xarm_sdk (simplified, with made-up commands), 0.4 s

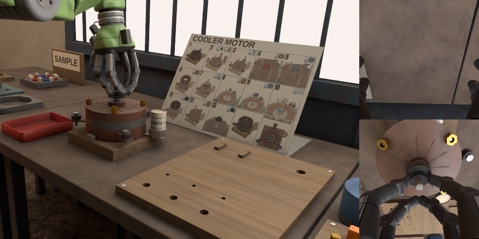R 411 52 125, 6 -21 -98, 96 27 1, 22, tips 18 -17 146, 18 21 147, -18 5 147, -18 -6 146. L 522 358 125, 0 0 -100, -31 95 0, 126, tips 19 86 139, 18 -86 139, -18 -86 139, -18 86 139. Base. Camera 81 -681 307, 54 79 -30, 83 -55 6
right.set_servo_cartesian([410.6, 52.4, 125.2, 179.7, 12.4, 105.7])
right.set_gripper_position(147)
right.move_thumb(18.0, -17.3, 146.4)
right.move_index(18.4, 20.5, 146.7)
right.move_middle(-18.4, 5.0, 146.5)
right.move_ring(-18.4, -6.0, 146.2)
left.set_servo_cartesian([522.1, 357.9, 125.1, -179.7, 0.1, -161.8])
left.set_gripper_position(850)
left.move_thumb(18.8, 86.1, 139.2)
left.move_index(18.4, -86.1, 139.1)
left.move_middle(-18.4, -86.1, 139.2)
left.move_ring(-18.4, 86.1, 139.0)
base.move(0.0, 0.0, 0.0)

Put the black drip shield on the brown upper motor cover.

right.set_servo_cartesian([410.4, 52.7, 114.5, 179.6, 12.3, 105.8])
right.set_gripper_position(46)
right.move_thumb(18.0, -10.3, 143.4)
right.move_index(18.4, 8.5, 142.7)
right.move_middle(-18.4, -6.0, 140.5)
right.move_ring(-18.4, 5.0, 141.2)
left.set_servo_cartesian([522.0, 357.8, 125.0, -179.8, 0.1, -161.8])
left.move_thumb(18.8, 86.7, 138.9)
left.move_index(18.4, -86.7, 139.3)
left.move_middle(-18.4, -85.4, 139.7)
left.move_ring(-18.4, 86.5, 139.1)
